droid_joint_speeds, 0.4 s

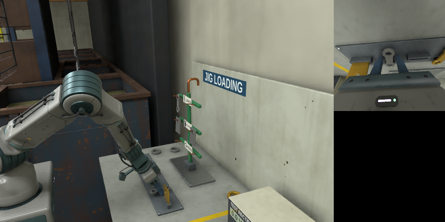R joints 45 54 48 125 58 -35 100, 561 -36 24, 47 -3 -88, 4 100 -1, 38. Torso joints 587. Base. Camera 274 -911 639, 34 89 -30, 93 -37 -5

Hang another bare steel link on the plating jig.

[0.00, 0.00, 0.00, 0.00, 0.00, 0.00, 0.00, 0.92, 0.000, 0.000, 0.000, 0.000]
